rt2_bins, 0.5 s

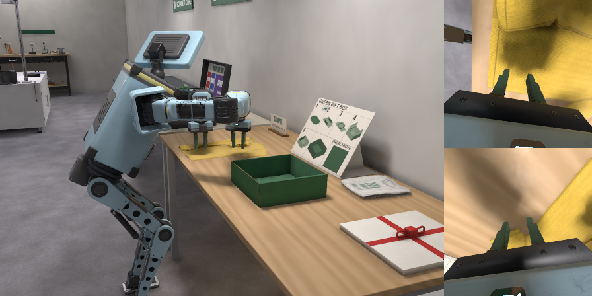R 463 -220 867, 0 0 -100, -76 66 1, 36. L 315 -94 848, -1 1 -100, 100 6 -1, 36. Base. Camera -217 -2031 1404, 30 91 -27, 95 -32 -1

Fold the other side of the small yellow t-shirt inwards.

0 189 129 114 128 127 171 172 111 82 119 128 127 128 171 128 128 128
